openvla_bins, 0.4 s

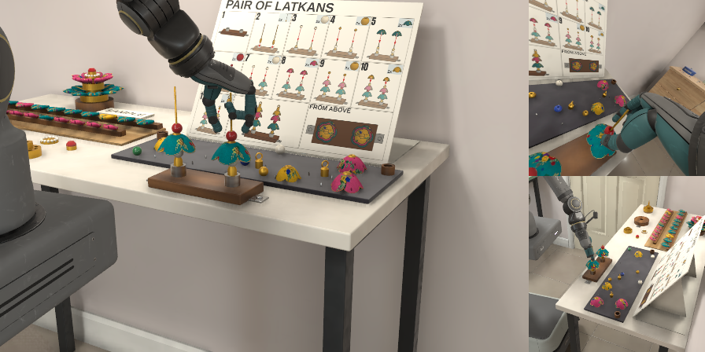R -48 -74 984, -3 81 59, 100 1 3, 16, tips 13 20 104, 13 60 106, 6 37 62. Camera 344, 0 -95 -31

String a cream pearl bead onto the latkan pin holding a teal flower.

143 83 158 128 123 126 52 128 128 128 128 128 128 128 128 128
